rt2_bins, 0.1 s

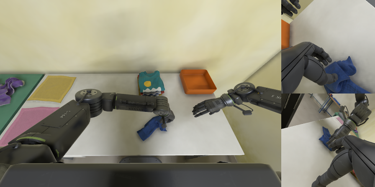R 364 -343 892, -3 17 -98, -17 97 17, 81, tips 13 -11 103, 18 89 104, 3 90 105, -10 90 102, -24 88 86. L 351 -143 821, -6 24 -97, -23 94 24, 30, tips 13 -18 104, 18 -60 105, 3 -61 105, -11 -61 103, -23 -63 92. Base. Head 0 54. Camera 126 -3 1423, 58 0 -81, 0 -100 0

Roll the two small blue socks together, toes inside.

0 128 128 128 128 128 128 0 128 128 128 128 128 128 128 128 128 128 128 128 128 128 128 128 128 124 128 128 128 161 128 128 128 128 128 128 128 128 128 128 128 128 128 128 128 128 128 128 128 128
